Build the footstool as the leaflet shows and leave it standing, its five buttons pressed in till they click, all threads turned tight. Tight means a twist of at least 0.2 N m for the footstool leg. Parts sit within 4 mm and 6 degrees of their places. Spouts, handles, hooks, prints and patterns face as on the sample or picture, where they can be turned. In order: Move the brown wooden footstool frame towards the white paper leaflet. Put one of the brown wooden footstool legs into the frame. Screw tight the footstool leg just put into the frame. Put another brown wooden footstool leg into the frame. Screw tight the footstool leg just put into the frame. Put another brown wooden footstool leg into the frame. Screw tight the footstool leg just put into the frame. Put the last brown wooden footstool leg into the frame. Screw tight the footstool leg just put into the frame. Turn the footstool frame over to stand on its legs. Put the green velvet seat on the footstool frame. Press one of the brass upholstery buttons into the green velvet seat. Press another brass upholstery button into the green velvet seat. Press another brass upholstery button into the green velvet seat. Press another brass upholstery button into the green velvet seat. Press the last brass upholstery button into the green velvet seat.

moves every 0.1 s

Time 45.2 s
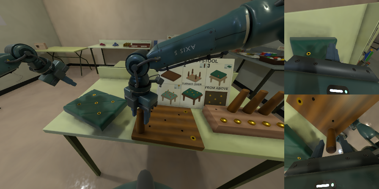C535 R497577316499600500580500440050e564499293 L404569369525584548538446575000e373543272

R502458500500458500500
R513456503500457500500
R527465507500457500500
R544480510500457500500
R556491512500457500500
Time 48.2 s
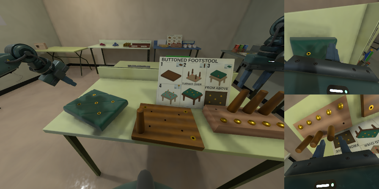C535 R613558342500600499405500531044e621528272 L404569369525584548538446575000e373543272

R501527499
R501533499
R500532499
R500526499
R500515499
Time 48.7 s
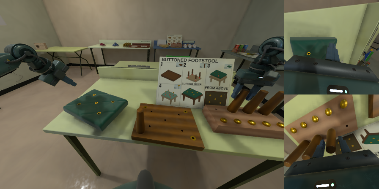C535 R614572341500600499405500531044e624534269 L404569369525584548538446575000e373543272

hold
hold
R500500500500500500460
R500500500500500500460
R500500500500500500460
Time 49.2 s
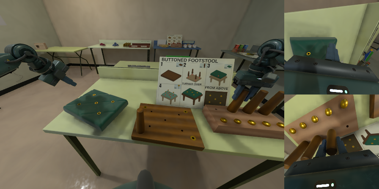C535 R614574341500600499405500531032e624534269 L404569369525584548538446575000e373543272

hold
hold
hold
R500492500500493500500
R500484500500485500500
R496477499500482500500
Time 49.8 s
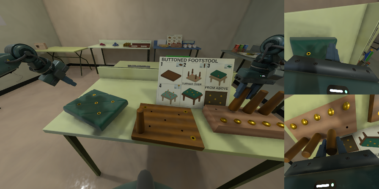C535 R614569341500600500402500518030e623533269 L404569369525584548538446575000e373543272

R491476496500482500500
R478483488500482500500e501493495
R464492480500481501500e504496491
R454498474500482501500e505500490
R448501471500482501500e504502493
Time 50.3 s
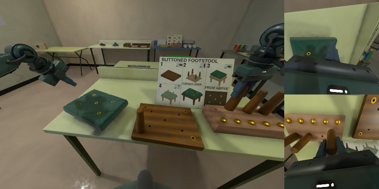C535 R600563334500600500401500487030e624531267 L404569369525584548538446575000e373543272

R446502470500482500500e502500496
R446502470499482500500e499497501
R446503470499482501500e496495505
R447504471499482501500
R451508473500481501500
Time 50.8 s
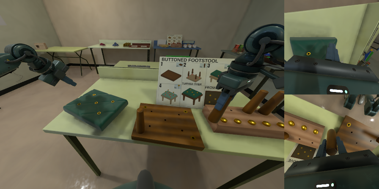C535 R572565318500600500410500456030e623529268 L404569369525584548538446575000e373543272

R457512476500481501500
R462516478499482501500
R466517481499482500500
R474515486500482500500
R483511491500483501500e495500508
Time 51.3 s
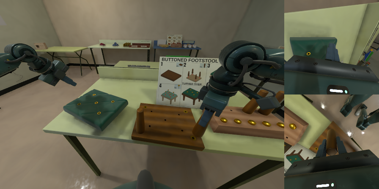C535 R553572307501600500430501428030e619529275 L404569369525584548538446575000e373543272

R491506495500489501500e498498503
hold
hold
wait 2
R501502501
R501504501
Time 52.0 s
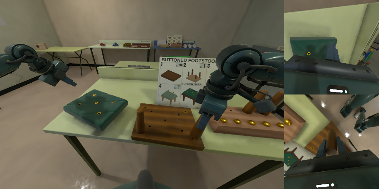C535 R551574306500600500438500422030e619529276 L404569369525584548538446575000e373543272

R501506501
R500506500
R500506500
R501506500
R501506500
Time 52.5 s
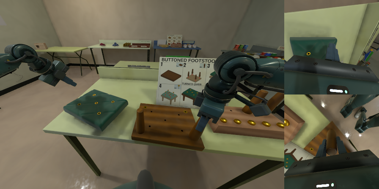C535 R551578307500600500438500422030e619531276 L404569369525584548538446575000e373543272

R500505500
R500503500
R500501500
R500500500
hold
R500500500501501500500
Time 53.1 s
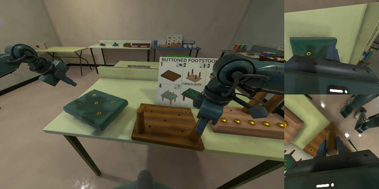C535 R551579306500600500438500422030e619531276 L404569369525584548538446575000e373543272

R500500500501518500500
R500501500501540499500
R500501500501553499500e499494499
R500501500501556499500
R499501500501556499500
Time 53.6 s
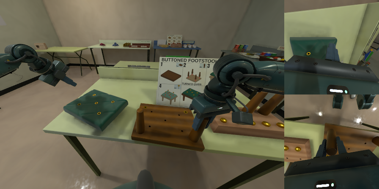C535 R551579307499600500401499488030e619530275 L404569369525584548538446575000e373543272

R499501500501555499500e497493500
R499501500500556499500
R500501500500556499500
R500501501500557499500e498493500
R500501501500556499500
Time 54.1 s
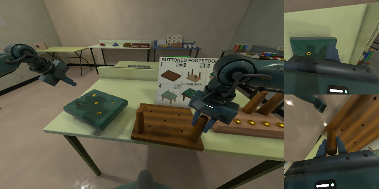C535 R551579307499600500438499578030e619527274 L404569369525584548538446575000e373543272

R500501501500556499500
R500501501500556499500e498493499
R501501501500556499500
R501501501500557499500
R501501501500557499500e499493499
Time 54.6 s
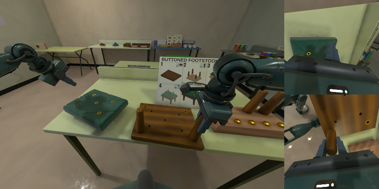C535 R551579307500600501524500597030e619524273 L404569369525584548538446575000e373543272

R500501500500556499500
R501501500500556500500e498493498
R501501500500556500500
R501501500500556499500e498492498
R501501500500556499500
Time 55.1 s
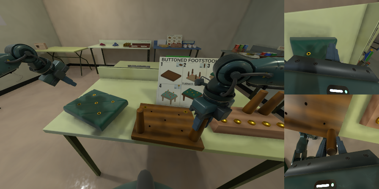C535 R551579307500600500598500521030e618520272 L404569369525584548538446575000e373543272

R501501500500556499500
R501501500500557499500e498492498
R501501500500557499500
R501501500500556499500
R501501500500556499500e497490497
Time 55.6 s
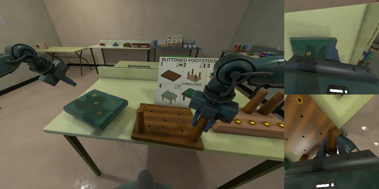C535 R551579307499600500569501428030e617517271 L404569369525584548538446575000e373543272

R501501500500556499500
R501501499500556499500
R501501499500555499500e496490498
R501501499500538499500
R501501500500517499500
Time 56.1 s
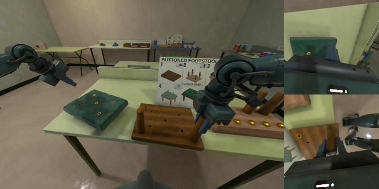C535 R551580307499600500492500400030e616513269 L404569369525584548538446575000e373543272

hold
hold
R500500500500500500500
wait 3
R500500500500499500510
hold
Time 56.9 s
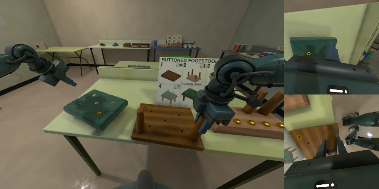C535 R551580307499600500491500400036e616513269 L404569369525584548538446575000e373543272

hold
hold
R500500500500495500500
R501501500500476499500
R501501500500456499500
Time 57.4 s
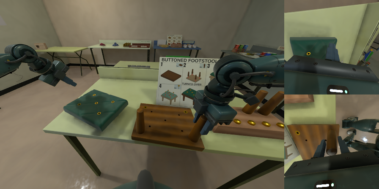C535 R551580307500600500514500401040e616513270 L404569369525584548538446575000e373543272

R500501500499446500500
R500500500499444500500e502506502
R500500500500445501500
R499499500500445501500
R500500500499444500500
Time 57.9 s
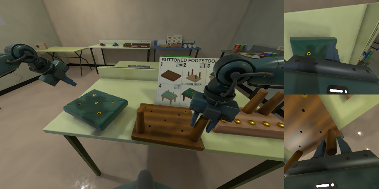C535 R551580307500600500586500450040e617518271 L404569369525584548538446575000e373543272

R500500500500445500500e500505503
R500500500500445500500
R500499500500445501500
R500500500499444501500e501506502
R500500500500445500500
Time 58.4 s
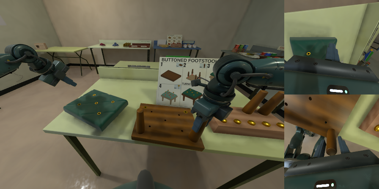C535 R551580307500600500584500554040e618521272 L404569369525584548538446575000e373543272

R500500500500445500500
R500500500500445500500
R500500500499444500500e501504502
R500499500499445500500
R499499500499445501500
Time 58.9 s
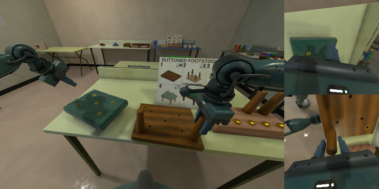C535 R551580307500600500509500600040e618524274 L404569369525584548538446575000e373543272

R499500500500445501500e501505501
R500500500500444500500
R500500500500444500500
R500500500499445500500e501504501
R500500500499445501500
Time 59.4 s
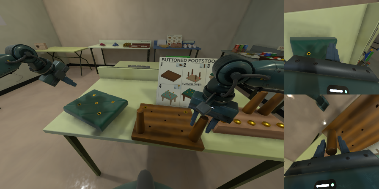C535 R551579307500600500415500553040e619527275 L404569369525584548538446575000e373543272

R500499500500445501500
R500500500500445500500
R500500500500445500500e500502501
R500500500499450500500
R500499500500469500500
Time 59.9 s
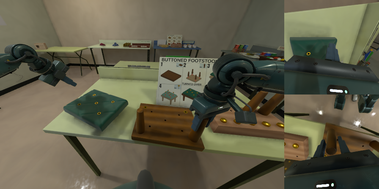C535 R551579307500600500407500463040e619529275 L404569369525584548538446575000e373543272

hold
R500500500
R500501500500500500460
hold
R500500500
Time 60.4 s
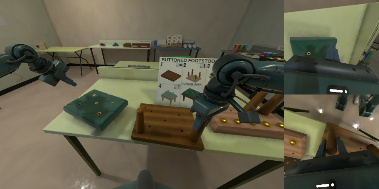C535 R551579307500600500409500459031e619530275 L404569369525584548538446575000e373543272

hold
R500500500500506500500
R500500500500525500500
R500501500500545500500
R500502500500554500500e499494498
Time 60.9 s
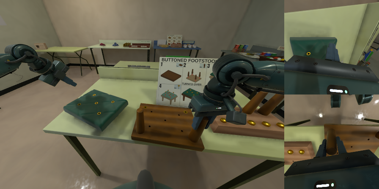C535 R551579307500600500400500502030e619530275 L404569369525584548538446575000e373543272

R500502500500557500500
R500503500500557499500
R500503500500556499500
R500503500500556499500e499493499
R500503500500556499500
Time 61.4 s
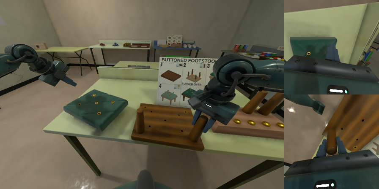C535 R551580307499600500450500586030e619527274 L404569369525584548538446575000e373543272

R500503500500556499500
R500503500500556499500e498494499
R500503500500557499500
R500503500500556499500
R500503500500556499500e499494499
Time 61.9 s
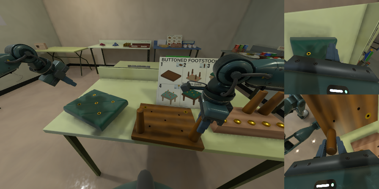C535 R551579307500600500547500588030e618524273 L404569369525584548538446575000e373543272

R500503500500556499500
R500503500500556499500
R500503501500556499500e498492499
R500503501500557499500
R500503500500557499500
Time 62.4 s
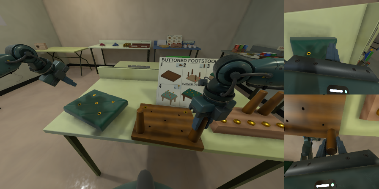C535 R551580307499600500600501506030e618521272 L404569369525584548538446575000e373543272

R500503500500556499500e496492499
R500503500500556498500
R501503500500556498500
R501503500500557498500
R501503500500557498500e495490499
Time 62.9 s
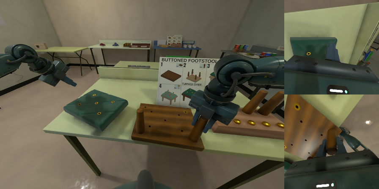C535 R551580307499600500565501424030e617517271 L404569369525584548538446575000e373543272

R501503500499556498500
R501503500499556499500
R501503500499551499500e495490499
R501503500499532499500
hold
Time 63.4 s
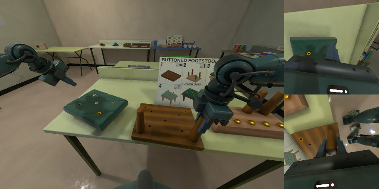C535 R551579307499600501482501402030e615512270 L404569369525584548538446575000e373543272

hold
R500500500500500500500
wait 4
R500500500500500500510
hold
hold
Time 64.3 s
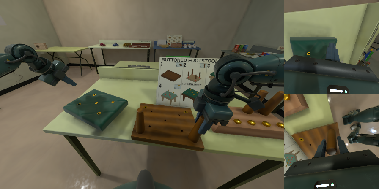C535 R551579307499600501481501402036e615512269 L404569369525584548538446575000e373543272

hold
R500501500499489500500
R501502500499469500500
R501502500499453500500
R500501500500447500500e502507503
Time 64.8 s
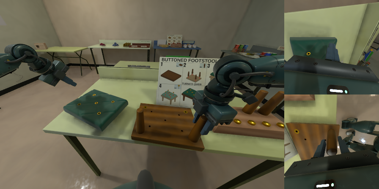C535 R551580307500600500519500402040e616515270 L404569369525584548538446575000e373543272

R500500500500446500500
R500500500500446500500
R500500500499446500500
R500500500500446500500e501505502
R500500500500446501500
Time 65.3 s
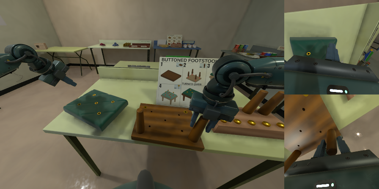C535 R551580307500600500592500462040e617518272 L404569369525584548538446575000e373543272

R500500500500446501500
R500500500499446500500
R500499500500446500500e500504502
R500499500500446500500
R500500500500446501500
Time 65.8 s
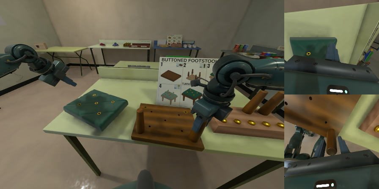C535 R551580307500600500588500547040e618522273 L404569369525584548538446575000e373543272

R500501500499446501500
R500500500499446500500e500504502
R500499500500446500500
R500499500500445500500
R500500500500446500500e500504502
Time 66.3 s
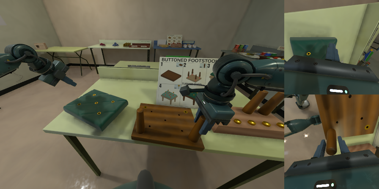C535 R551579307500600500510500599040e619525274 L404569369525584548538446575000e373543272

R500500500499446500500
R500500500499446501500
R500500500499446501500e501505501
R500500500500447500500
R500500500500446500500
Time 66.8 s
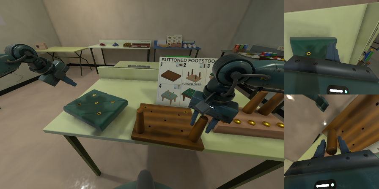C535 R551579307500600499423500564040e619528275 L404569369525584548538446575000e373543272

R500500500500446500500e500503501
R500500500499445501500
R499499500499445501500
R500500500500446500500
R500500500500456500500e500502501
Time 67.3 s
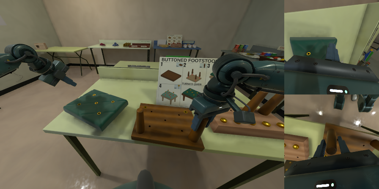C535 R551579307500600500407500462040e619531276 L404569369525584548538446575000e373543272

R500500500500476500500
hold
hold
R500500500500500500460
hold
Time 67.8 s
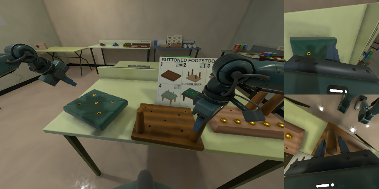C535 R551579307500600500418500443036e619530276 L404569369525584548538446575000e373543272

hold
hold
R500501500500511500500
R500502500500531500500
R500502500500548500500
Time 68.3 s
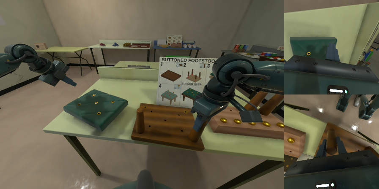C535 R551579307500600500408500460030e619530276 L404569369525584548538446575000e373543272

R500503500500554500500e500495498
R500504500500556499500
R500505500500555499500
R500506500500555499500e499495499
R500506500500556499500
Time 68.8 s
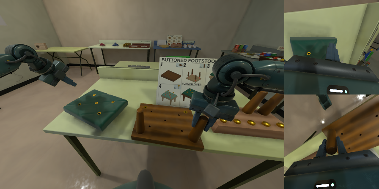C535 R551579307499600500416500554030e619528275 L404569369525584548538446575000e373543272

R500507500500556499500
R500508500500556499500
R500509500500555499500e499496500
R500509500500555499500e499494499
R500509500500556499500e498495500
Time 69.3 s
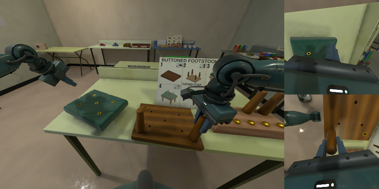C535 R551580307499600500490500600030e619525274 L404569369525584549538446575000e373543272

R500509500500556499500e499497500
R500509500500556499500e499497500
R500509500500555499500e499496500
R500509500500555499500e498496500
R500509500500555499500e498496500
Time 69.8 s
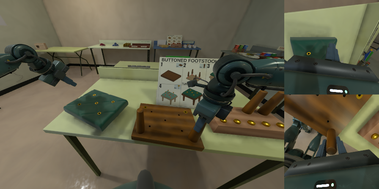C535 R551579307499600500584501554030e618522273 L404569369525584549538446575000e373543272

R500509500500555499500e498496500
R500509500500556499500e498495501
R500509501500556499500e498495501
R501509501500555499500e497494500
R501509500500555499500
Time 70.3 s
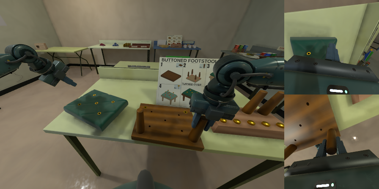C535 R551580307499600500595501468030e618519272 L404569369525584549538446575000e373543272

R501509500500556499500
R501509500499556499500
R501509500499555499500e496492500
R501509500499549499500
R501509500499536499500
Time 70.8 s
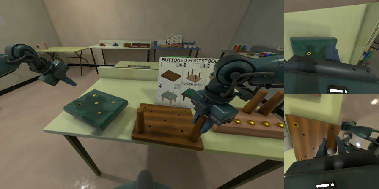C535 R551580307499600501519501402030e617515271 L404569369525584549538446575000e373543272

R501509500499522499500
hold
hold
R501508500499504500500
hold
